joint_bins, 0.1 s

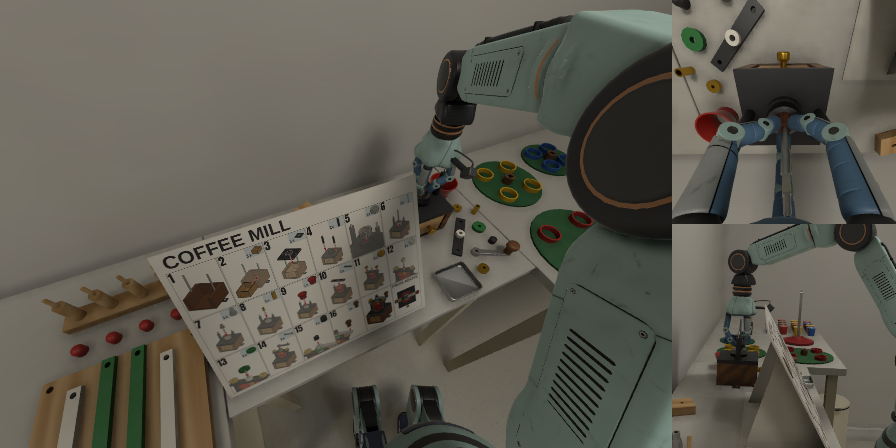R joints 1 17 86 0 67 -84, 499 -8 124, 0 0 -100, 13 99 0, 10, tips 0 -12 146, 12 7 146, -12 6 146. Torso joints 195. Camera 52 209 557, 61 0 -79, -1 -100 0

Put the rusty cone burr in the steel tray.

128 128 128 128 128 128 0 128 128 128 128 128 128 128 128 128 128
